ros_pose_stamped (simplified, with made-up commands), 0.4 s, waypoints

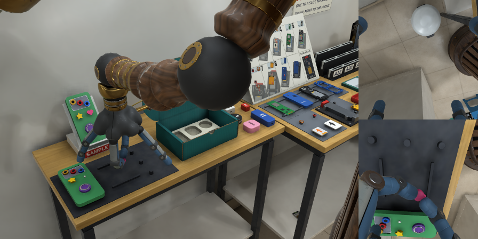R 557 -131 912, -1 0 -100, -42 91 0, 11, tips 0 -15 163, 132 0 169, 1 16 163, -122 0 174. L 730 242 1122, 0 0 -100, 0 -100 0, 195, tips 0 110 179, 110 0 179, 0 -110 179, -110 0 179. Camera 3 489 1552, 43 -73 -52, -86 -50 0
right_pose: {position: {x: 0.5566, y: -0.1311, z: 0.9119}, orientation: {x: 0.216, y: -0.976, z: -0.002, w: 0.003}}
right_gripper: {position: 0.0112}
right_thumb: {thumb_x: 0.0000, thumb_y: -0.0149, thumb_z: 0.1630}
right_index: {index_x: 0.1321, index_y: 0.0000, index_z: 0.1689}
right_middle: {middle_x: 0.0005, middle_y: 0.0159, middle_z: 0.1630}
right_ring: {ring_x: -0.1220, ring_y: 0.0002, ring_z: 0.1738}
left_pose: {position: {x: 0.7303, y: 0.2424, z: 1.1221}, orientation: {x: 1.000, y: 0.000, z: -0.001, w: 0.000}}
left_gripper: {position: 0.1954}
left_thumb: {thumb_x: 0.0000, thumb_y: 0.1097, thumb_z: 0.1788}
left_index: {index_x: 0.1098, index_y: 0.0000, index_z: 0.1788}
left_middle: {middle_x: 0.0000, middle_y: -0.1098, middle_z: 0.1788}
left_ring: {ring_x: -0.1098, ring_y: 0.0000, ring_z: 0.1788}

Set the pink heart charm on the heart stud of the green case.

right_pose: {position: {x: 0.6206, y: -0.0633, z: 0.9057}, orientation: {x: 0.196, y: -0.981, z: 0.000, w: 0.002}}
right_gripper: {position: 0.0000}
right_thumb: {thumb_x: 0.0000, thumb_y: -0.0110, thumb_z: 0.1601}
right_index: {index_x: 0.1329, index_y: 0.0000, index_z: 0.1684}
right_middle: {middle_x: 0.0001, middle_y: 0.0103, middle_z: 0.1593}
right_ring: {ring_x: -0.1221, ring_y: 0.0002, ring_z: 0.1738}
left_pose: {position: {x: 0.7302, y: 0.2420, z: 1.1221}, orientation: {x: 1.000, y: 0.000, z: -0.001, w: 0.000}}
